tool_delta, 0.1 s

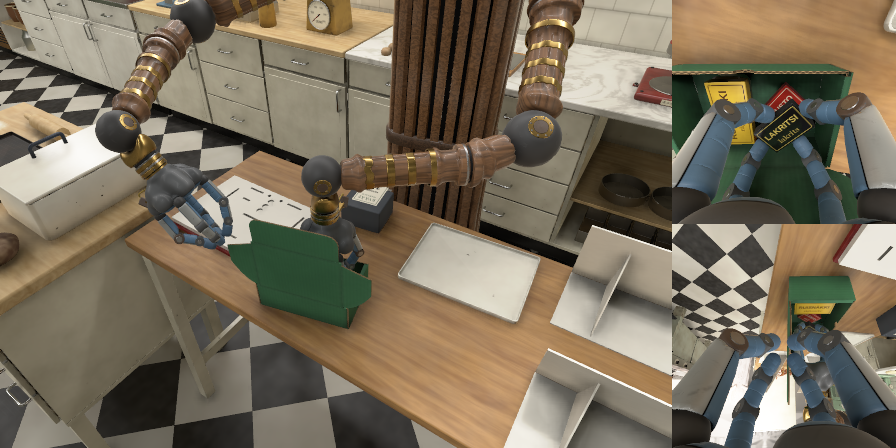R -276 647 736, 57 79 -22, 77 -43 46, 20, tips 0 -20 179, 20 0 179, 0 19 179, -20 0 179. L -40 785 738, 1 100 0, 91 -1 41, 64, tips 0 40 179, 29 -1 178, 0 -44 179, -32 -1 178. Base. Camera 863, -2 65 76, 100 3 0

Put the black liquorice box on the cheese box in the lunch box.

R500500500i500500500m500500500r500500500 L500499517500500500485t500484494i492499497m500522492r510500496 B500500500
